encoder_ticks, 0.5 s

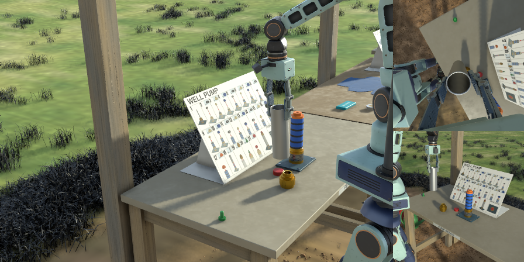R joints 17 6 50 117 -7 62 -66, 353 176 1125, -2 -5 -100, 98 21 -3, 58. Torso joints 423. Base. Camera -872 1195 1656, 81 -46 -35, -51 -86 -4
2241,2120,2614,3375,1964,2751,1297,58,423,0,0,2048

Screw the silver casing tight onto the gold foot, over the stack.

2350,2177,2580,3232,1900,2860,775,48,424,0,0,2048
